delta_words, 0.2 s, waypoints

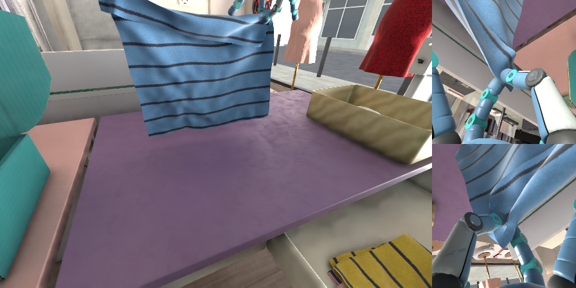R 118 -18 550, -18 91 37, -32 -41 86, 0, tips 0 -5 122, 90 0 113, 0 8 122, -90 0 114. L -195 -62 438, -18 91 37, 32 41 -86, 0, tips 0 4 121, 92 0 112, 0 -7 122, -92 0 112. Base. Head -15 32. Camera 1095, 0 53 85, 100 0 0

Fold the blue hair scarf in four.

R right 1 down 9 near 2 tipnear 1t500507496i500500500m500491495r500500500 L right 1 down 9 near 2 tipaway 0t500494496i500500500m500510494r501500500 E500499
